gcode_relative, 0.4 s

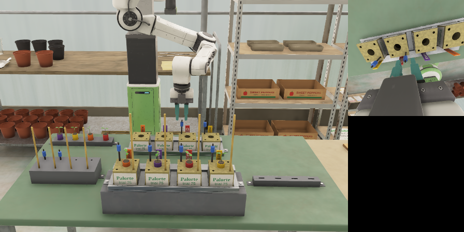R 602 247 148, 0 0 -100, 1 -100 0, 26. Base. Camera 1903 263 738, -91 -3 -41, -4 100 0

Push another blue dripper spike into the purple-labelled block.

G91 G1 X22.8 Y-49.2 Z38.7
